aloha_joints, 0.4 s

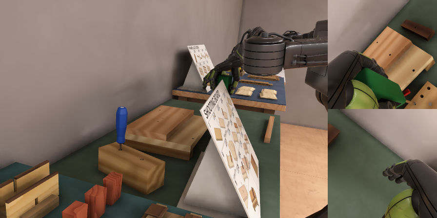R joints 80 86 -93 120 50 -57 60, 438 -397 142, 0 -1 -100, 98 -21 0, 96, tips 15 -12 123, 21 106 124, 4 106 125, -12 107 121, -29 104 102. L joints 82 26 -82 124 51 -85 72, 406 -12 205, 0 -1 -100, -91 41 0, 35, tips 15 -21 124, 21 -71 126, 4 -71 126, -13 -70 122, -28 -67 110. Torso joints 445. Base. Camera 435 1087 408, 17 -95 -26, -98 -19 7
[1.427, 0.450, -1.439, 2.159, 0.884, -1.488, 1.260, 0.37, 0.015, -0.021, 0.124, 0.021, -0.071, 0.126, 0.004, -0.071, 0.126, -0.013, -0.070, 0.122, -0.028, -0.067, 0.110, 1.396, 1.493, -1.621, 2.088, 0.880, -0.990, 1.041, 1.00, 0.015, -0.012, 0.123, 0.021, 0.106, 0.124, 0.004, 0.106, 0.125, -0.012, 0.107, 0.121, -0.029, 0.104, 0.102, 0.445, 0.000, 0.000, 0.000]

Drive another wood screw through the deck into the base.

[1.429, 0.447, -1.437, 2.163, 0.889, -1.496, 1.263, 0.21, 0.018, -0.069, 0.102, 0.020, -0.042, 0.115, 0.005, -0.055, 0.120, -0.012, -0.061, 0.119, -0.027, -0.066, 0.110, 1.397, 1.492, -1.621, 2.088, 0.881, -0.990, 1.041, 1.00, 0.015, -0.012, 0.123, 0.021, 0.106, 0.124, 0.004, 0.106, 0.126, -0.012, 0.107, 0.121, -0.028, 0.104, 0.103, 0.445, 0.000, 0.000, 0.000]
